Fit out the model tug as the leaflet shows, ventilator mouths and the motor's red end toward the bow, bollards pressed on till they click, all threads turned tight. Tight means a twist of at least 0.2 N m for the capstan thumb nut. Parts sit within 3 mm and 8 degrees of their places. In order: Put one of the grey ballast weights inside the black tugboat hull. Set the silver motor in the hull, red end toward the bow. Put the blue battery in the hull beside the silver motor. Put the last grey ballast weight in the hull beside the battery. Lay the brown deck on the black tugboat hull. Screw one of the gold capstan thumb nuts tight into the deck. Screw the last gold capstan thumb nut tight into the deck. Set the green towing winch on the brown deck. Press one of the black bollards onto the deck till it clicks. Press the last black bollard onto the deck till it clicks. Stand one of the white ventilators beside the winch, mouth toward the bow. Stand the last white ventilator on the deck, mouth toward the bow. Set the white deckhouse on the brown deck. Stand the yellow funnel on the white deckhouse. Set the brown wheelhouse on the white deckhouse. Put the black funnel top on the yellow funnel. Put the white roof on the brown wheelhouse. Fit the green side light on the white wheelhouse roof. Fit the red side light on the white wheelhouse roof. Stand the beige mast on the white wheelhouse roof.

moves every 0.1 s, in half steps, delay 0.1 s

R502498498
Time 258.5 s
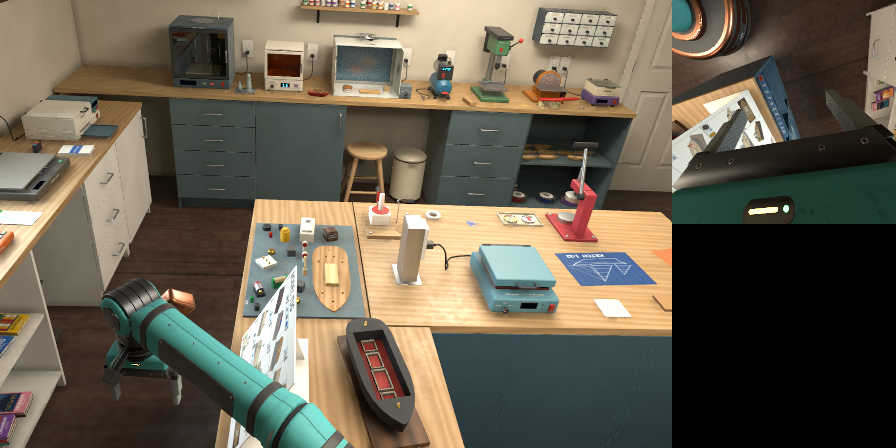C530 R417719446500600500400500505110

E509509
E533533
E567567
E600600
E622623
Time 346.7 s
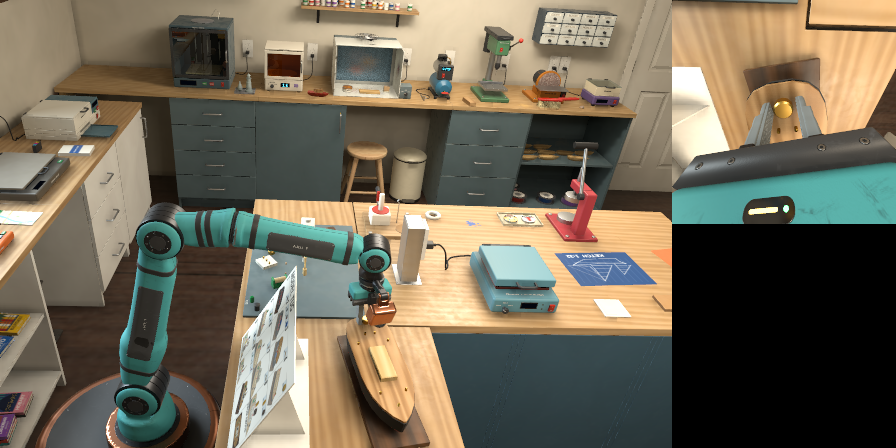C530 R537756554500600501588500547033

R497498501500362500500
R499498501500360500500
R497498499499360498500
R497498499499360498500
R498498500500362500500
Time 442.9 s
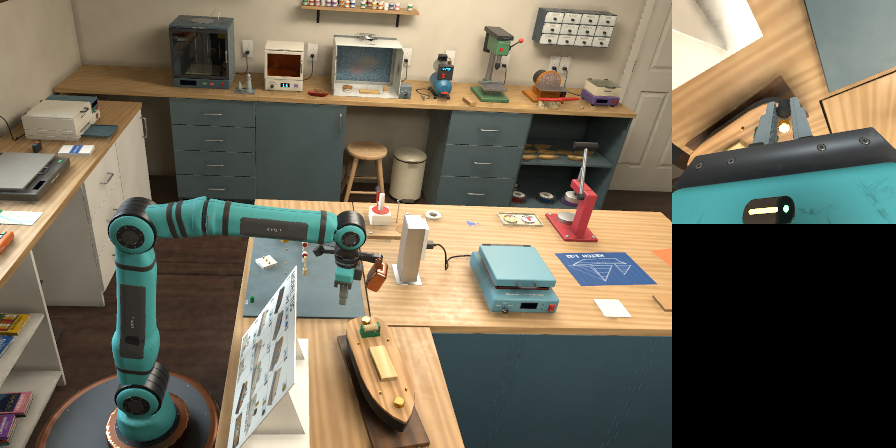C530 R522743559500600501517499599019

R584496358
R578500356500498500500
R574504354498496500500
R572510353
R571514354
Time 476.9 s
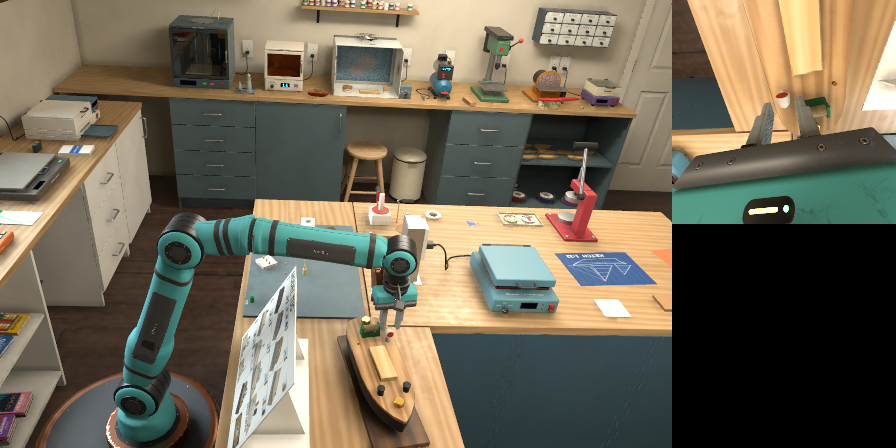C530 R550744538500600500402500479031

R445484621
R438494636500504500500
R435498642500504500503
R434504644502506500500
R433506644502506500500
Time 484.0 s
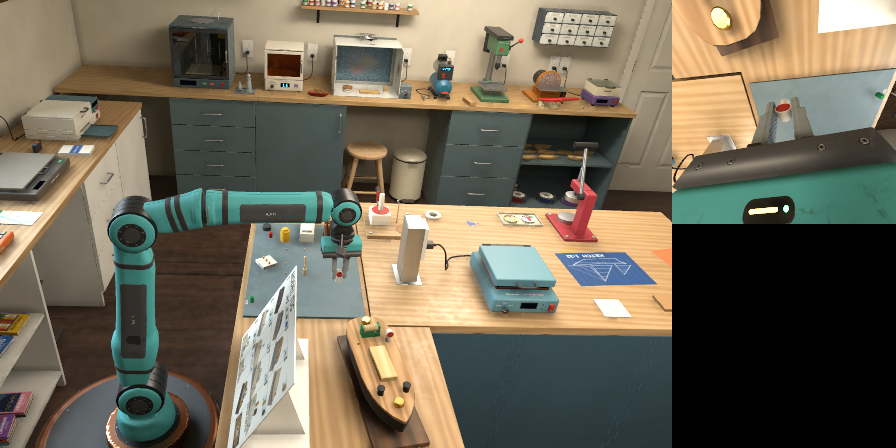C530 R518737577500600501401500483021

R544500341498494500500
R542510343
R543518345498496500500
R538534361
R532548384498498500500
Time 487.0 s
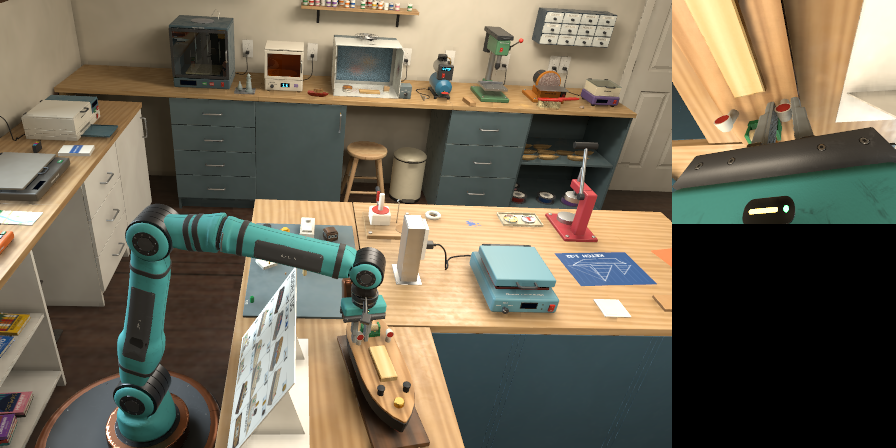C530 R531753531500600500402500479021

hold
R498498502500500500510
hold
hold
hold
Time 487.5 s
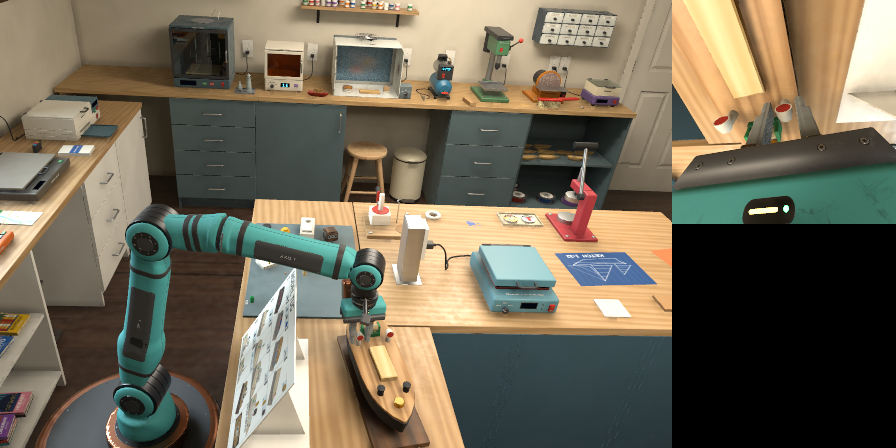C530 R531753531500600500402500479031

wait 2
R498478500
R498462502
R497448504
R496450511
R491458535
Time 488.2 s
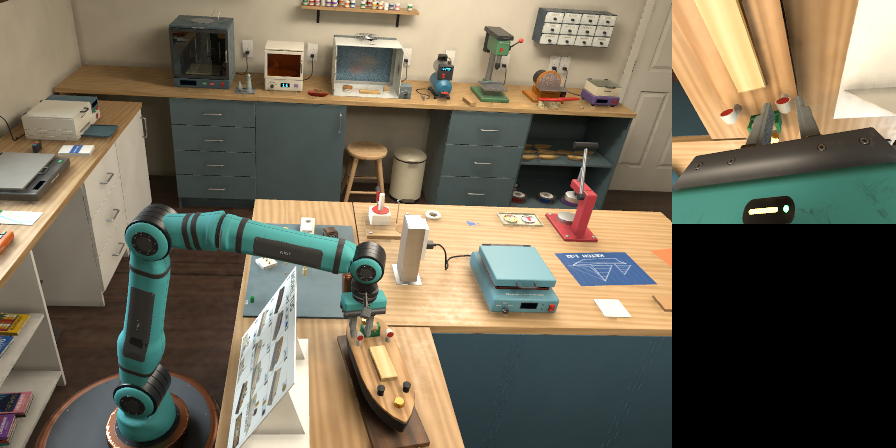C530 R531746532500600500402500479031

R484468564
R475476599
R469484626500502500505
R465492644500504500500
R464496652500506500508
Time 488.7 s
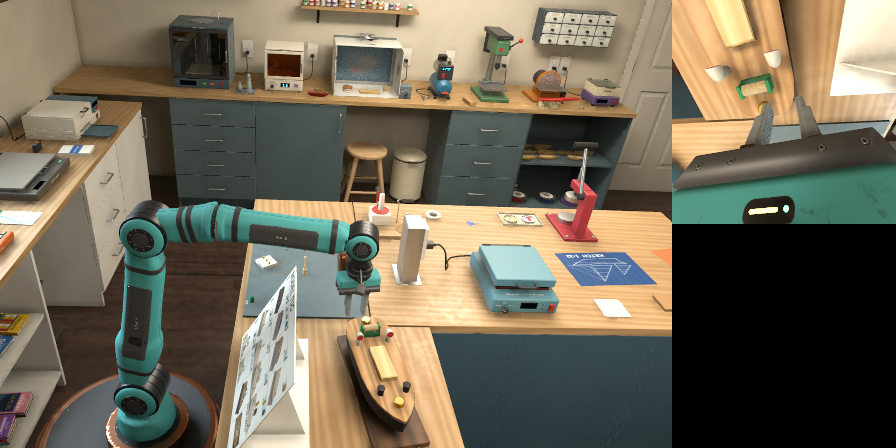C530 R526742552500600500402500480036

R463498654
R464502654502506500506
R464502654502506498500
R463504654502506498506
R462508654502506500500
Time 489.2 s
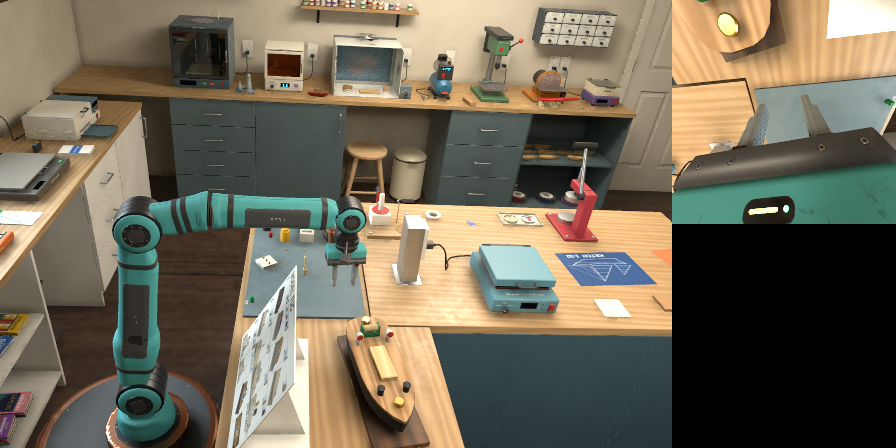C530 R519742585500600499401500485052

R464510654502508500505
R463510654502508500500
R463510652502508500506
R463510653502508500500
R465512653502508500504
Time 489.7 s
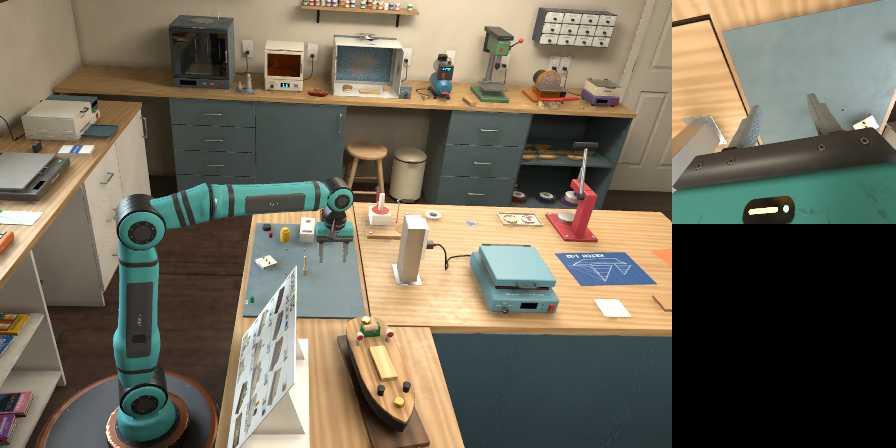C530 R511745618500600499400500490063

R465514653502508500500
R463516653502506500500
R462516652502506500500
R464516652502506500500
R465516652502508500500
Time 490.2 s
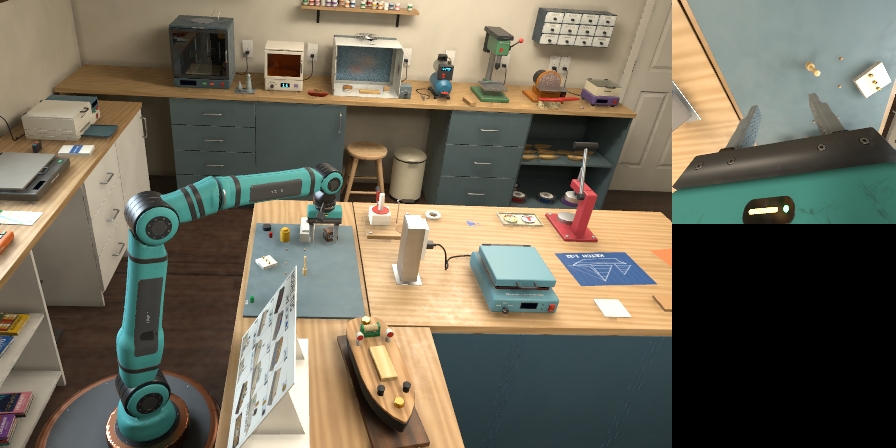C530 R505748647500600499400500495067

R465520652502508500503
R464522653
R464524651502506500500
R464526649
R465528646500504500500
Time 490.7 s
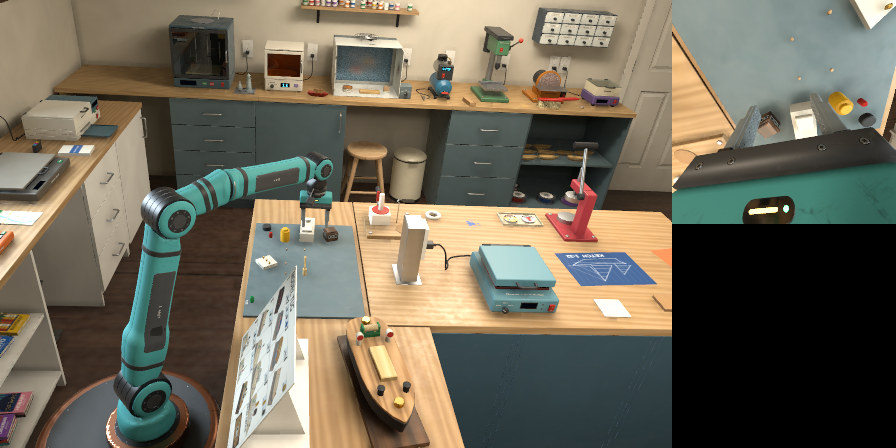C530 R497753680500600500400500500070

R468532634
R474534614502502500500
R481534578
R488530544
R492520520
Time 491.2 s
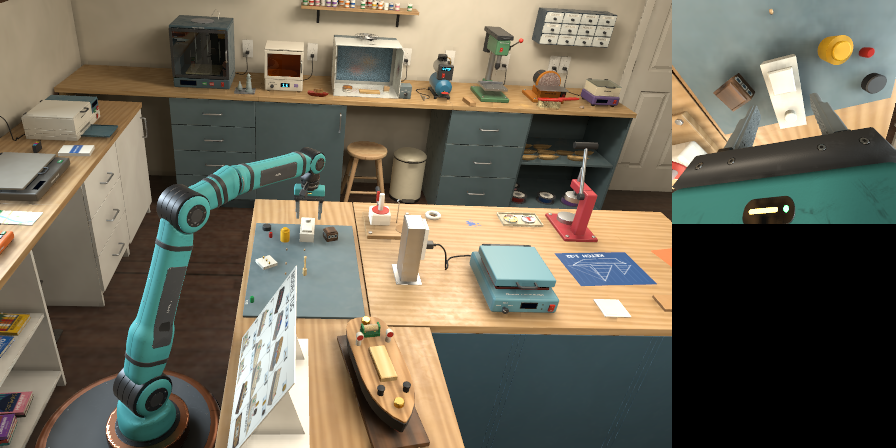C530 R492761705500600500400500501070

hold
R498500500
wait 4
R498496494
hold
hold
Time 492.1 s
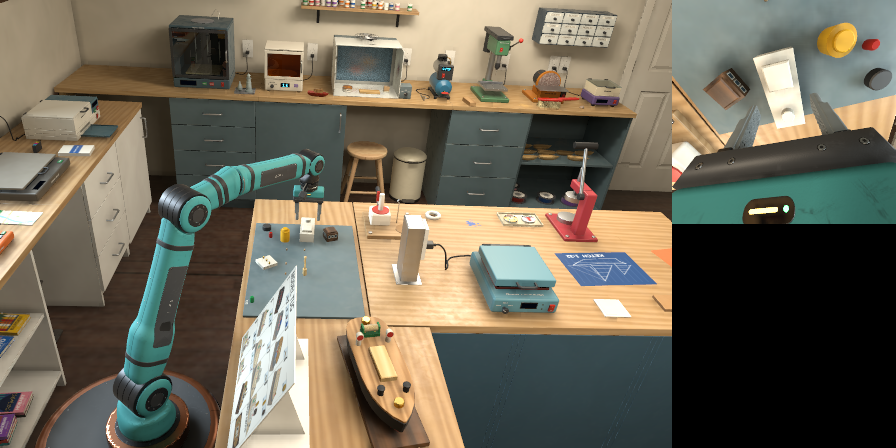C530 R491762706500600500400500501070

hold
hold
R500512498
R500530498
R500548498
R498554498
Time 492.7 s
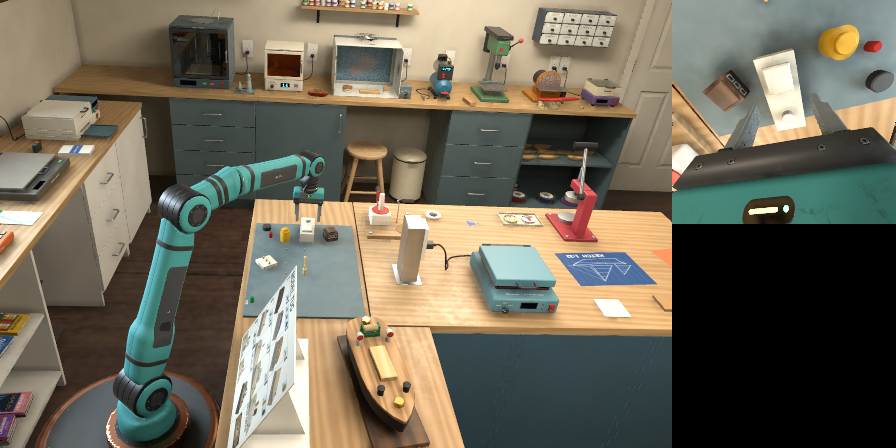C530 R492766706500600500400500501070

R498548498
R498536498
R498520498
R498508498
hold
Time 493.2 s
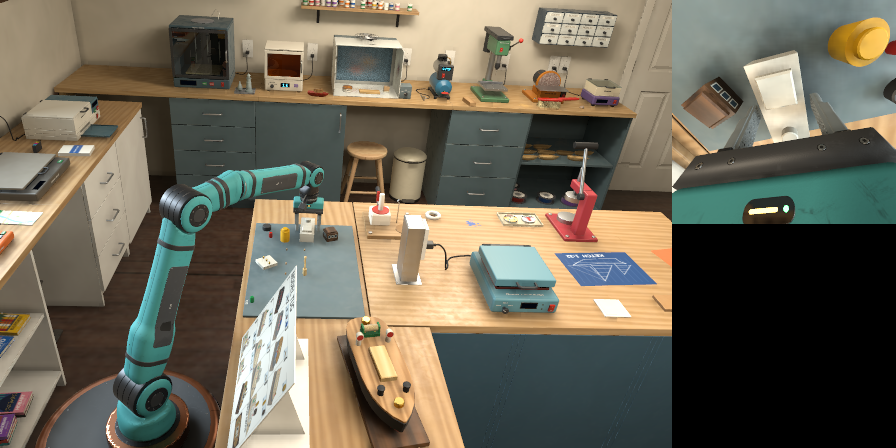C530 R492774706500600500400500501070

R498498498500500500476
hold
hold
R498496498
hold
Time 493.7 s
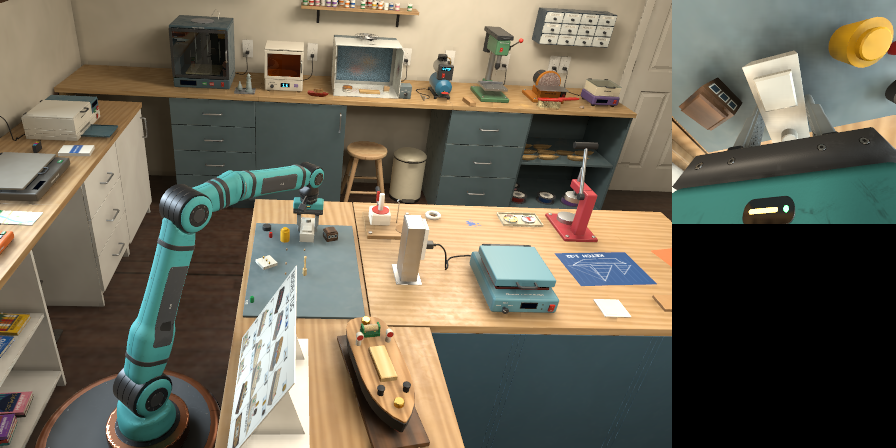C530 R491775706500600500400500501053

R498496498500500500492
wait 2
R498484498
R500468496
R504452478
R511440456
R521434420
R529432392
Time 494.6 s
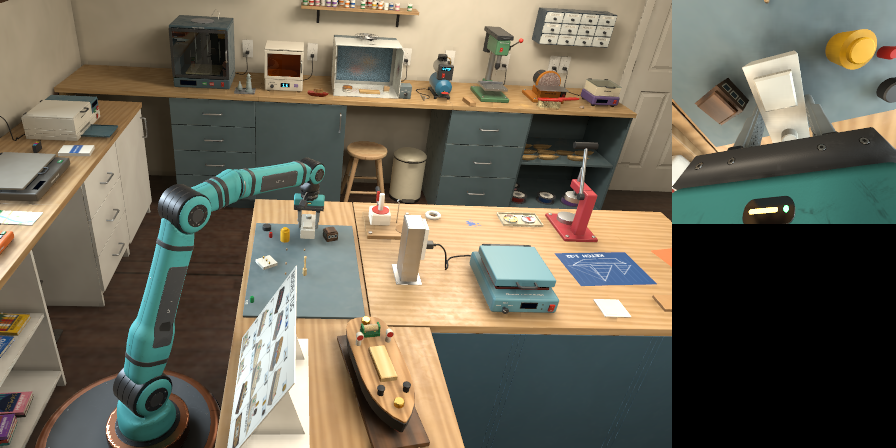C530 R492769703500600500400500501053

R535436368500498500500
R536440358
R539446354498496500500
R540450352498496500500
R538454350498494500500
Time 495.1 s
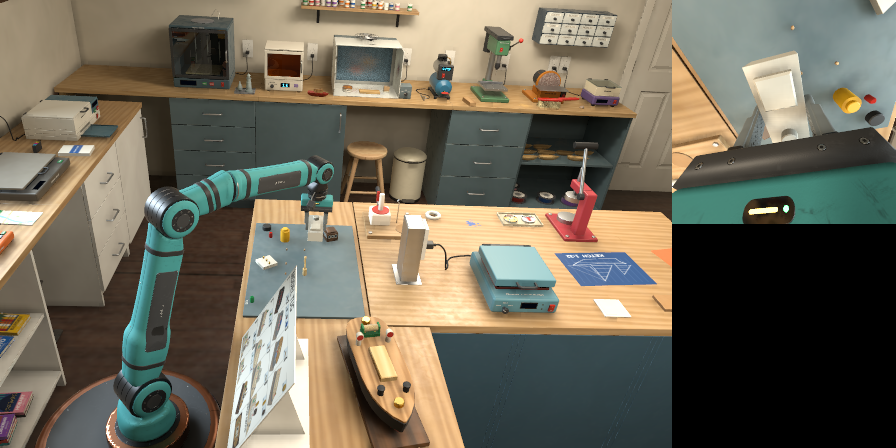C530 R501755673500600501400500500053

R539454350500494500500
R539456349498494500500
R540460349498494500500
R541464347498494498500
R541464348498494498500
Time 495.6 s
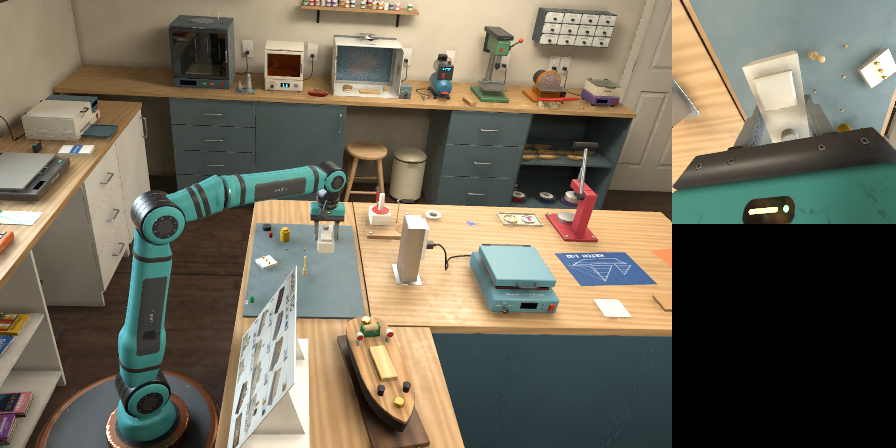C530 R509746642499600500400499495053

R540464346498494498500
R542466346498494500500
R543468347500494500500
R542472347500492500500
R542474345498492500500
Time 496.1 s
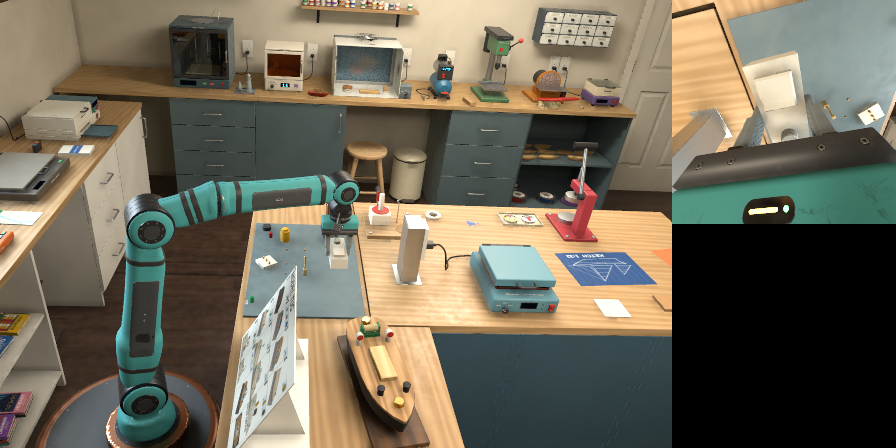C530 R519739610500600501400500491053

R542476345498492500500
R542478344498494500500
R542480344498494500500
R541482344498494500500
R543484344498494500500
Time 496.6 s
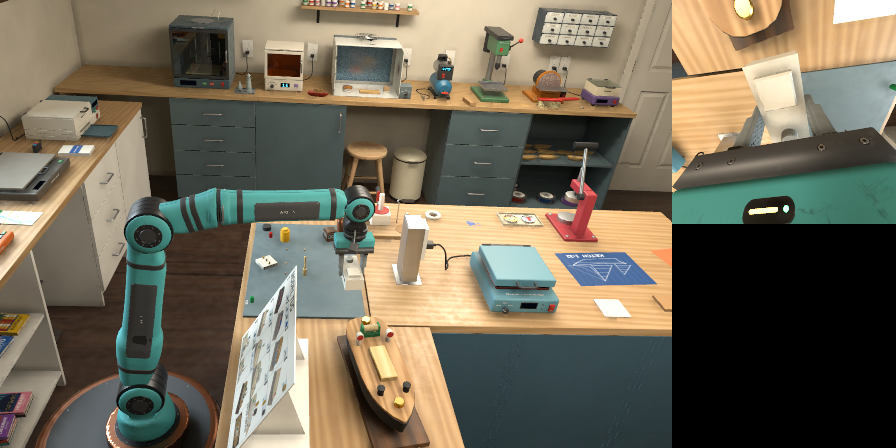C530 R527735580499600501401500486053

R544488345498494500500
R544494345
R543500345498496500500
R542506345498496500500
R543516345498496500500
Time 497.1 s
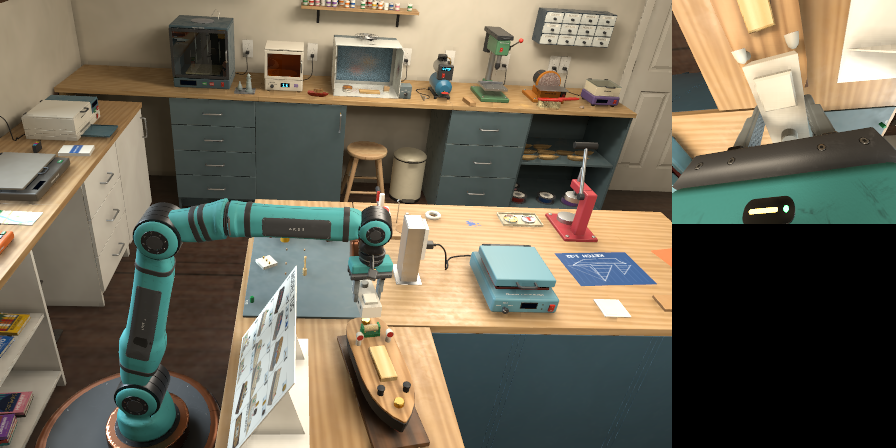C530 R537734544499600501402500482053

R541528351498496500500
R536546370
R529558396
R518560434
R509552465
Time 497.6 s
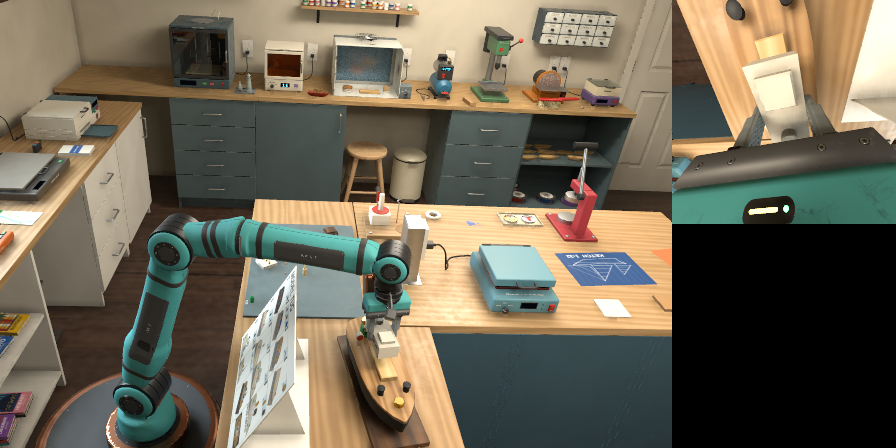C530 R544741518499600500402499480053

R502530490
hold
hold
R500498502
hold
hold
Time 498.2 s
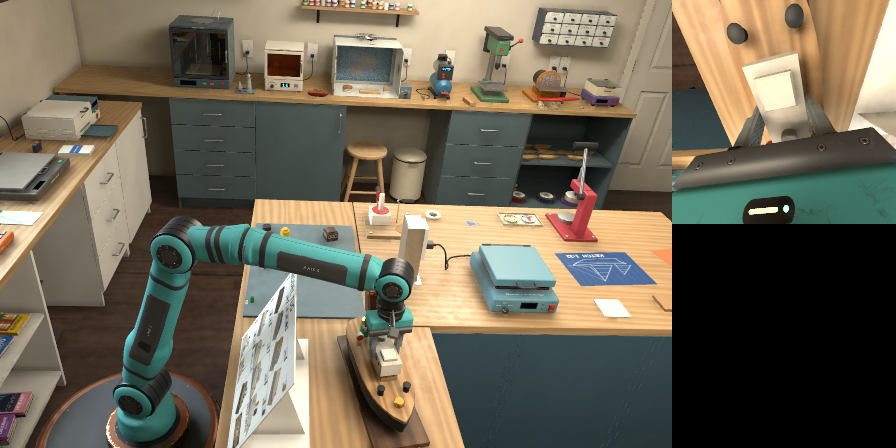C530 R545748514499600500402499480053

R498496502
hold
R495496503
R497496505
hold
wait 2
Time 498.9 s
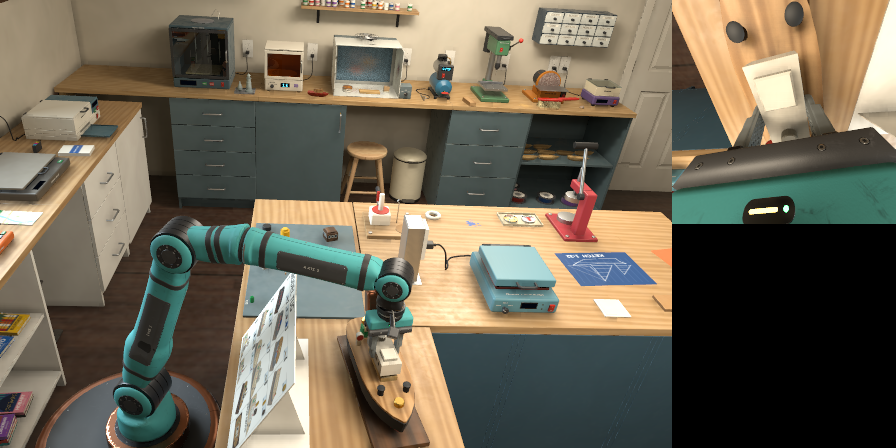C530 R545748514499600500402499480053

R498498502
R498502502500500498500
R498506500
R498508500
R498510502500498500500
R498512502
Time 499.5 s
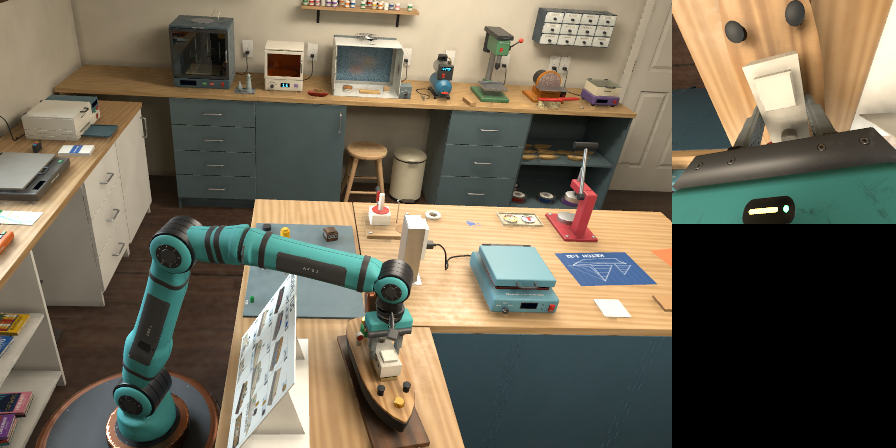C530 R545749514500600500402500480053

R498512502
R498512502
R498512502
R498510502
R498510502
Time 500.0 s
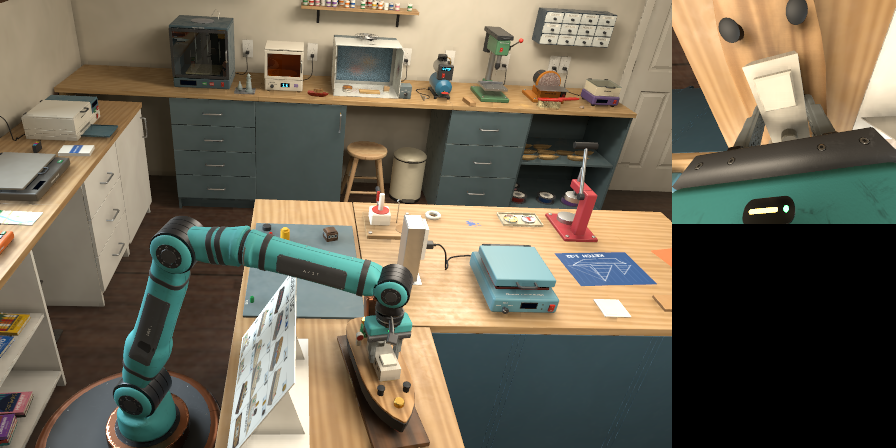C530 R545753514500600500402500479053

R498510502
hold
R498502502
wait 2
R498498502500500500510
R498496502
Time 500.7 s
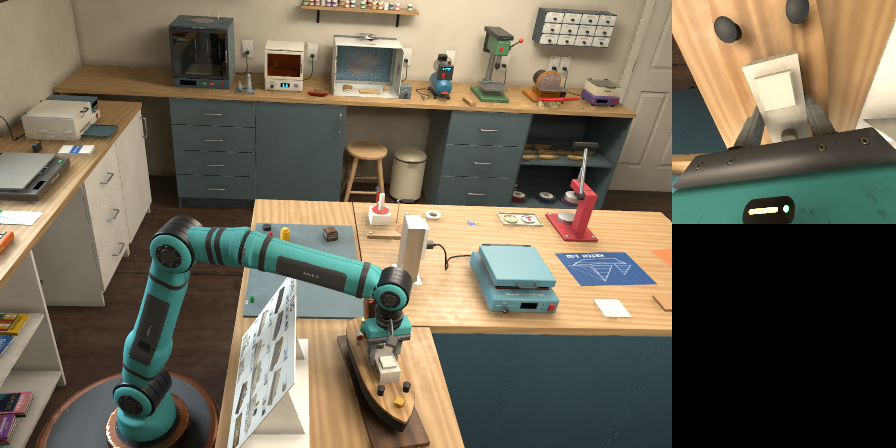C530 R545754514500600500402500479053

hold
hold
hold
hold
R498480502
R498460502
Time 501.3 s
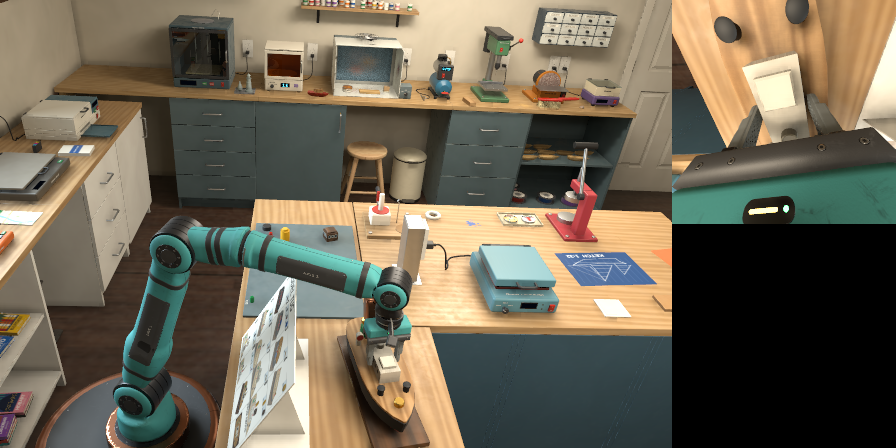C530 R545754514500600500402500479063

R498442502
R497438505
R489446522
R480458547
R464472582
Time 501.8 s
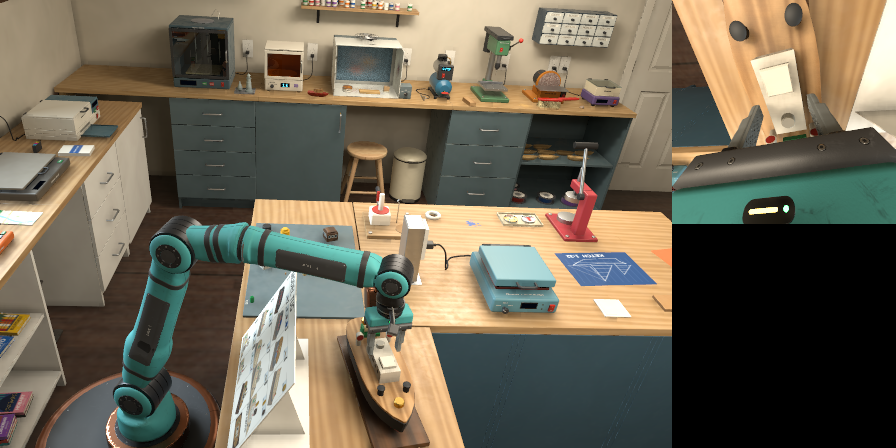C530 R544744516500600500402500479063

R453480613
R445488633
R438492644500500500497
R437496648
R437498650502500500497
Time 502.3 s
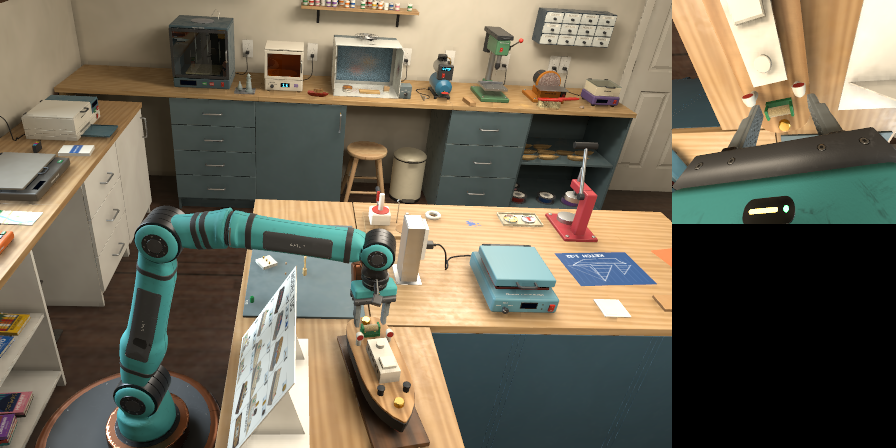C530 R535741537500600500402500479061

R437502650
R435504648
R435506648
R435506648500500500496
R435506650
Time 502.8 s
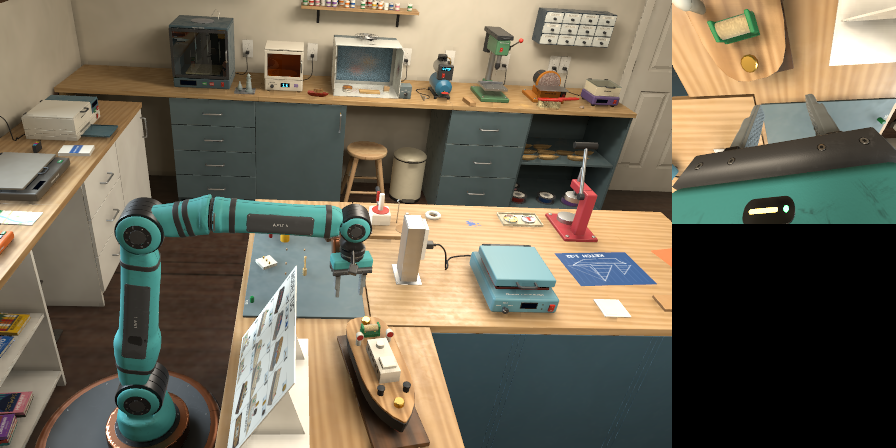C530 R521742572500600500402500479054

R435508650
R435508650
R437510648502500500497
R437512648
R437512648
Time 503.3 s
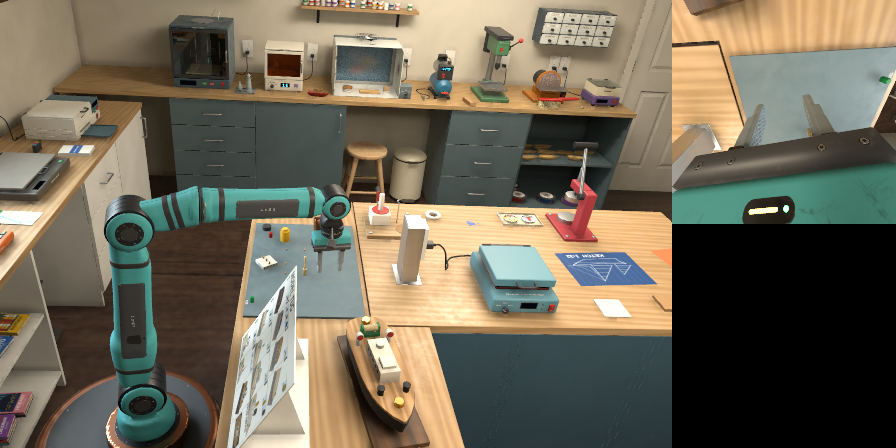C530 R508744604500600499402500479051

R435514648
R435514648
R435514648
R437514648
R437516648
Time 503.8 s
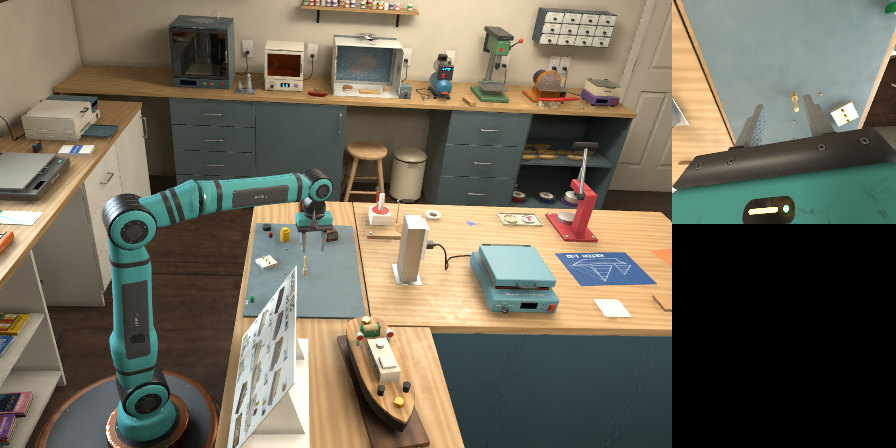C530 R496747632500600499402500479051

R438518646
R438522646
R436522646
R438526646
R438528644
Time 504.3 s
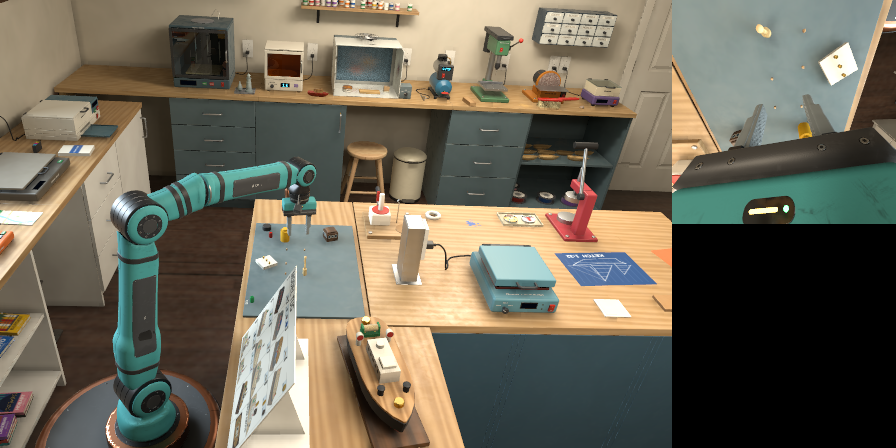C530 R481752667500600499402500479051

R445532631
R452532610
R467532577
R480528547
R489520522
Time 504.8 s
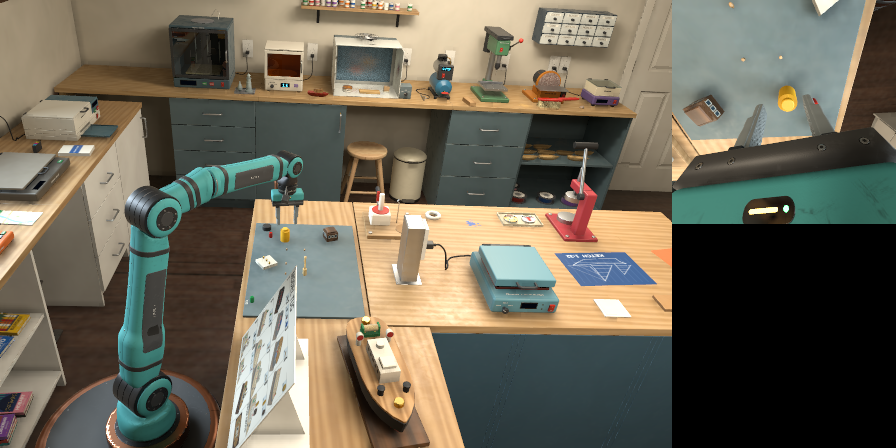C530 R471759691500600499402500479051

hold
hold
R498498498
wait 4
R499496496
hold
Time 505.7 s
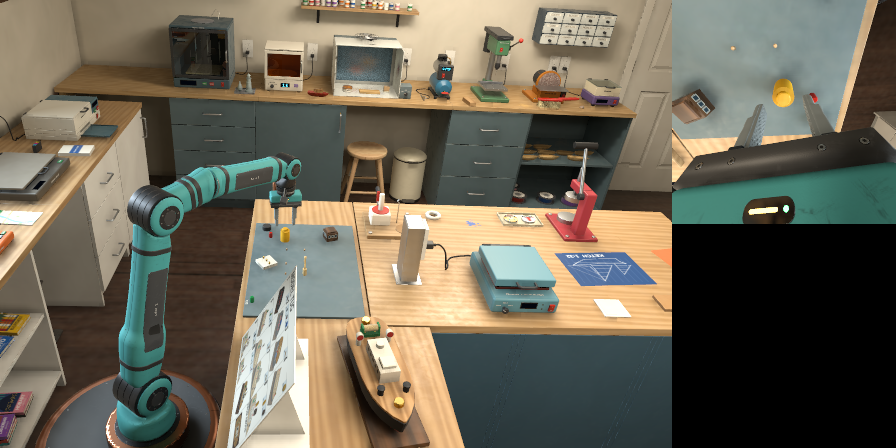C530 R471761692500600500402500479051

R499498496
hold
hold
hold
R498510498
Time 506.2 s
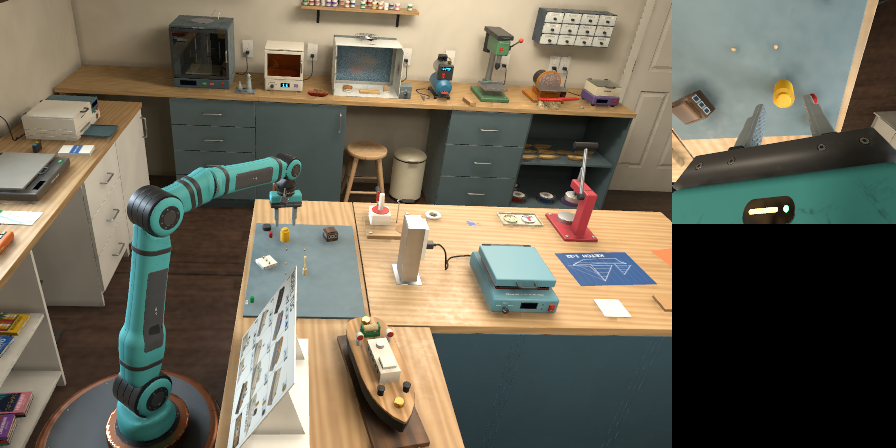C530 R471761692500600500402500479051

R498526498
R498544498
R498552498
R498546498
R498534498
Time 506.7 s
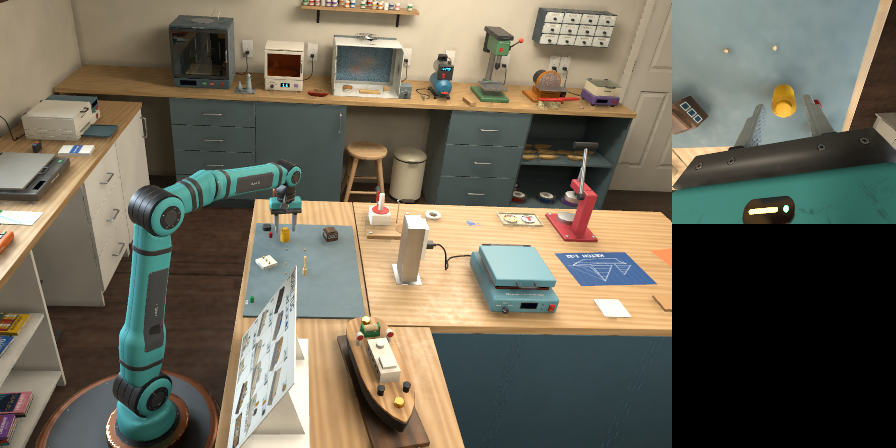C530 R471770692500600500402500479051

R498518498
hold
hold
R498498498500500500478
hold
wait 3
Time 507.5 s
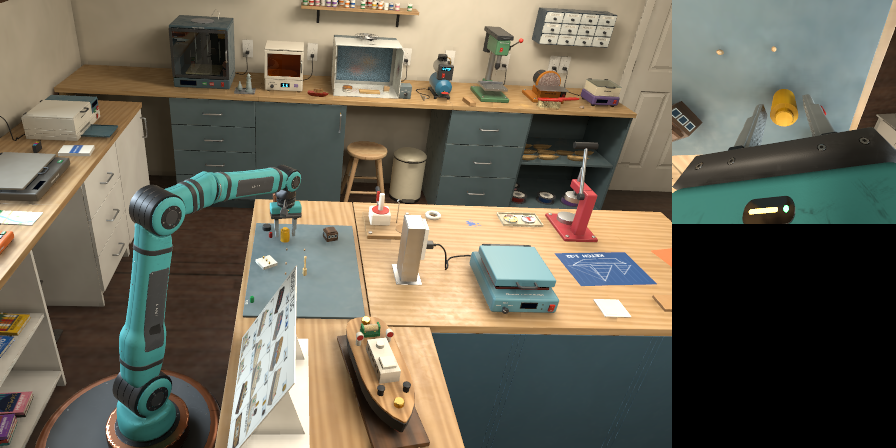C530 R471773692500600500402500479051

hold
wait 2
R498496500500500500496
hold
hold
R498484498
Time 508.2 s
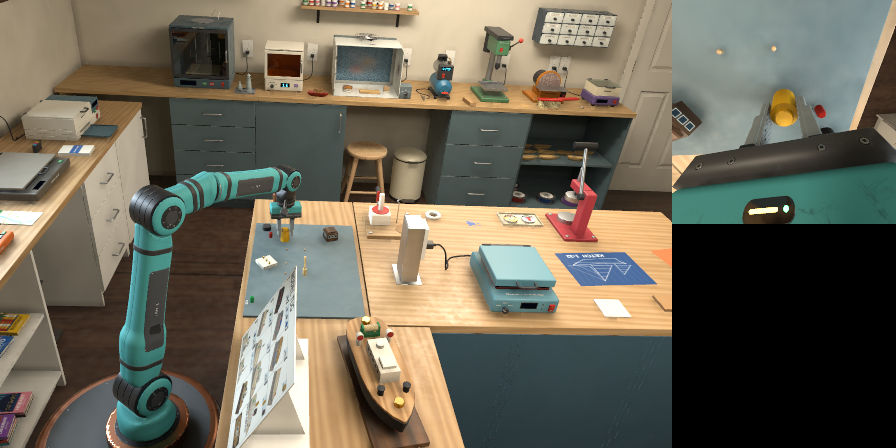C530 R471772692500600499402500479033

R499466494
R507444477
R518428453
R533422415
R545422385
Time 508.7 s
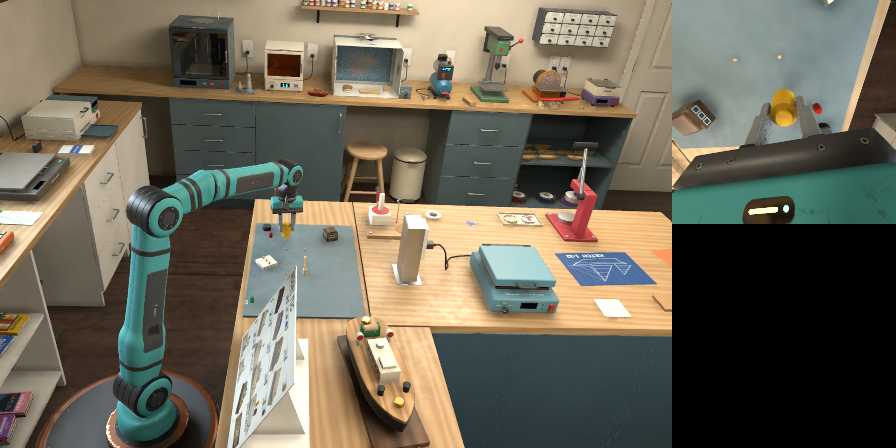C530 R473764687500600500402500479033

R554432364
R558440357
R560448353
R563454350
R564458348
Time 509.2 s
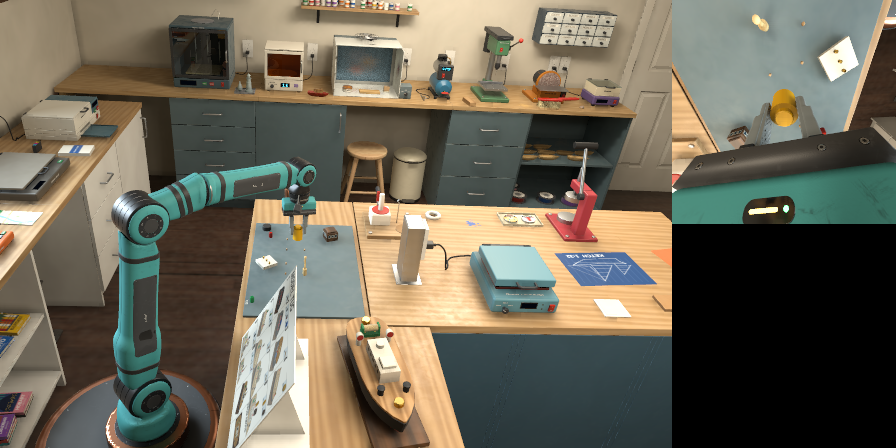C530 R485750659499600500402499479033

R564462348
R562464348
R562466346
R562470346
R564472346
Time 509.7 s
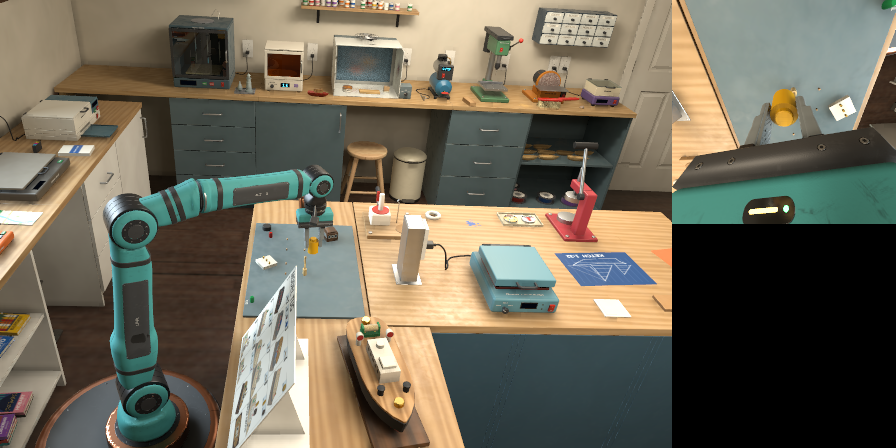C530 R500742624499600500402499479033

R564474346
R564474344
R564478344
R564478344
R564482344
